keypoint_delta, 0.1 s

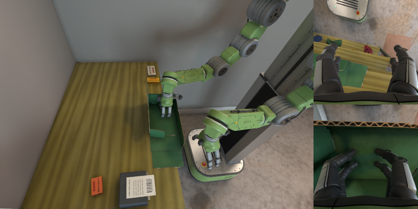R 95 749 587, -1 100 0, 12 0 -99, 43, tips 19 -30 147, 18 29 146, -18 29 146, -18 -30 147. L 270 678 305, 13 99 2, 31 -2 -95, 126, tips 18 75 146, 18 -75 146, -18 -75 146, -18 75 146. Base. Camera 1546, 5 76 65, 100 -7 0

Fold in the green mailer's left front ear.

R503520503502499510503499490t499498501i500508502m500507501r500498501 L498501500500499499500499499t500523484i500477485m500476485r500524485 B500500500
